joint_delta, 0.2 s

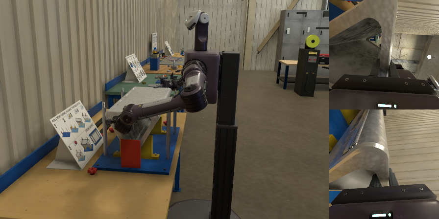R joints 88 118 -127 116 9 60 -31, 360 -331 280, 55 83 0, 0 0 100, 22. L joints -38 78 18 105 -38 73 122, 370 256 279, 4 -100 1, 0 1 100, 22. Torso joints 723. Base. Camera -9 1731 715, 14 -95 -27, -99 -15 2

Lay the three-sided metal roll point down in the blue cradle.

R496500504502498497497478 L497504503499499497495478 B500500500
